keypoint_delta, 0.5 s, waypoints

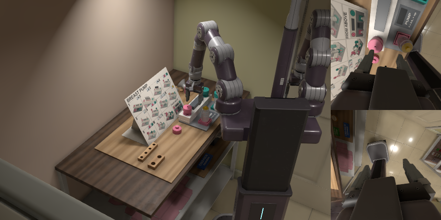R 694 1110 1683, 0 100 0, 100 0 -5, 94. L 163 1225 1804, 0 100 1, 89 1 -46, 66. Base. Camera 2250, 0 58 81, 100 0 0

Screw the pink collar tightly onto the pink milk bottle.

R500500500500500500500500500 L451526458507500549489500451 B500500500
